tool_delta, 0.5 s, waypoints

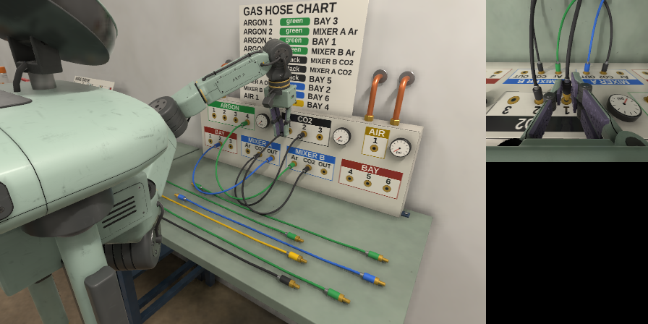R 127 303 931, 12 98 16, -80 0 59, 15. Base. Camera 519, 0 41 91, 100 1 0

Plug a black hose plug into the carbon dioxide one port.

R486501503500500499485 B500500500
